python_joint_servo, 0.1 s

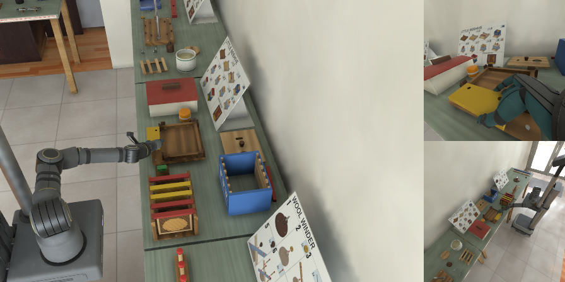R joints -105 93 -70 90 160 35 -18, 387 532 69, -8 79 -61, 100 9 0, 37, tips 13 6 105, 13 72 105, 5 38 53. Torso joints 585. Base. Camera 412 -840 1350, 12 72 -69, 98 -17 0
arm.servo_j([-1.831, 1.618, -1.221, 1.563, 2.794, 0.615, -0.316])
arm.gripper.move(0.037)
arm.move_thumb(0.013, 0.006, 0.105)
arm.move_index(0.013, 0.072, 0.105)
arm.move_middle(0.005, 0.038, 0.053)
torso.move(0.585)
base.move(0.000, 0.000, 0.000)

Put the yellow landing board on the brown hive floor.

arm.servo_j([-1.810, 1.643, -1.219, 1.542, 2.800, 0.648, -0.339])
arm.gripper.move(0.022)
arm.move_thumb(0.013, 0.021, 0.104)
arm.move_index(0.014, 0.056, 0.104)
